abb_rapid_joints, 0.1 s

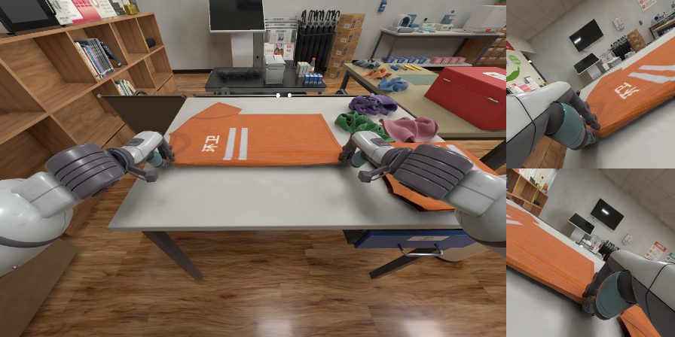R joints 56 71 -26 136 -159 62 -118, 681 -313 831, 43 0 -90, 90 0 43, 0, tips 22 47 154, 31 64 155, 5 60 152. L joints 54 64 -22 137 21 -68 56, 680 290 831, 42 0 -91, -91 0 -42, 0, tips 20 -49 154, 34 -63 154, 6 -66 155. Torso joints 268. Base. Head 0 46. Camera 262 0 1217, 70 0 -72, 0 -100 0
T_ROB_R: MoveAbsJ [55.5,71.4,-25.7,136.4,-158.8,62.1,-118.1], vmax, fine, tool0;
T_ROB_R: g_MoveTo 0.0;
T_ROB_R: Set_thumb [22.0,46.6,154.0];
T_ROB_R: Set_index [31.1,63.7,155.3];
T_ROB_R: Set_middle [5.5,59.7,152.5];
T_ROB_L: MoveAbsJ [54.4,63.7,-22.3,137.3,20.9,-68.4,56.3], vmax, fine, tool0;
T_ROB_L: g_MoveTo 0.0;
T_ROB_L: Set_thumb [20.1,-48.9,153.6];
T_ROB_L: Set_index [34.2,-63.0,154.4];
T_ROB_L: Set_middle [5.6,-66.3,155.1];
Set_torso [267.8];
Set_base [0.0,0.0,0.0];
Set_head [0.0,45.8];

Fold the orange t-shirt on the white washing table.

T_ROB_R: Set_thumb [24.0,71.6,144.0];
T_ROB_R: Set_index [29.1,46.7,148.3];
T_ROB_R: Set_middle [6.5,57.7,151.5];
T_ROB_L: MoveAbsJ [54.4,63.8,-22.3,137.3,20.9,-68.4,56.3], vmax, fine, tool0;
T_ROB_L: Set_thumb [24.1,-72.9,143.6];
T_ROB_L: Set_index [29.2,-51.0,148.5];
T_ROB_L: Set_middle [6.6,-59.3,151.1];
Set_base [0.0,0.1,0.0];
